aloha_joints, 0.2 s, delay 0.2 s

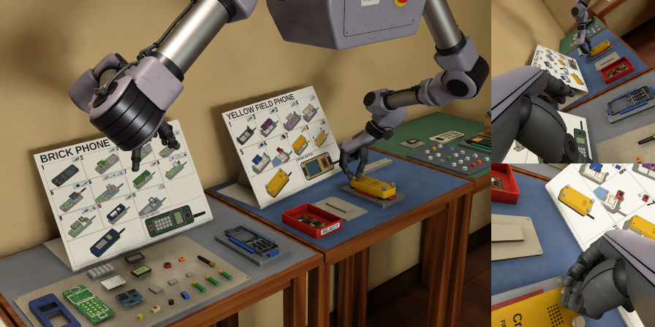R joints -19 31 89 65 -47 -60, 307 -393 57, -2 0 -100, 75 67 -2, 5, tips 14 36 125, 21 58 126, 5 54 125, -12 41 57, -27 39 53. L joints -18 53 125 90 -68 -58, 319 281 289, 0 -17 -98, -18 97 -17, 96, tips 15 12 123, 26 -105 124, 5 -106 125, -16 -106 122, -40 -102 103. Torso joints 731. Base. Camera -832 924 767, 73 -58 -36, -63 -78 -3
[-0.310, 0.931, 2.180, 1.567, -1.190, -1.016, 1.00, 0.015, 0.012, 0.123, 0.026, -0.105, 0.124, 0.005, -0.106, 0.125, -0.016, -0.106, 0.122, -0.040, -0.102, 0.103, -0.330, 0.545, 1.551, 1.129, -0.823, -1.051, 0.05, 0.014, 0.036, 0.125, 0.021, 0.058, 0.126, 0.005, 0.054, 0.125, -0.012, 0.041, 0.057, -0.027, 0.039, 0.053, 0.731, 0.000, 0.000, 0.000]

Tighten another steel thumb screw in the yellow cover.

[-0.307, 0.928, 2.180, 1.564, -1.192, -1.015, 1.00, 0.015, 0.012, 0.123, 0.026, -0.105, 0.124, 0.005, -0.106, 0.125, -0.016, -0.106, 0.122, -0.040, -0.102, 0.103, -0.436, 0.338, 1.611, 0.289, -0.529, 0.062, 0.00, 0.017, 0.049, 0.120, 0.020, 0.050, 0.124, 0.005, 0.051, 0.123, -0.012, 0.042, 0.056, -0.027, 0.040, 0.051, 0.731, 0.000, 0.000, 0.000]
